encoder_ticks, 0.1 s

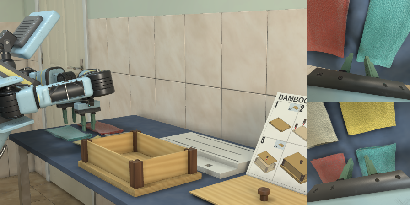R joints 135 24 -99 106 -83 83 -10, 479 -64 43, 2 -1 -100, -100 -2 -2, 34. L joints 126 37 -88 113 91 -92 -14, 477 138 44, 3 0 -100, -100 -1 -3, 34. Torso joints 295. Base. Camera -416 -1901 503, 56 81 -17, 82 -57 -2
3581,2318,925,3248,1101,2996,1932,34,3476,2468,1050,3329,3079,1002,1891,34,295,0,0,2048

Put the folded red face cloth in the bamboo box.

3590,2308,933,3193,1096,3007,1890,38,3487,2449,1061,3269,3069,996,1850,39,295,0,0,2048
